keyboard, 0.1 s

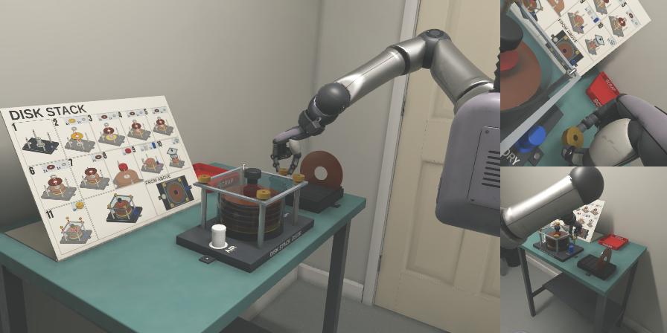R 95 264 935, -1 100 0, -84 0 54, 11, tips 13 23 104, 13 54 105, 5 38 53, -8 36 47. Base. Camera 388, 1 27 96, 100 -5 0

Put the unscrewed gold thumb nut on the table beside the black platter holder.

> d16 f19 w1 e1 x11
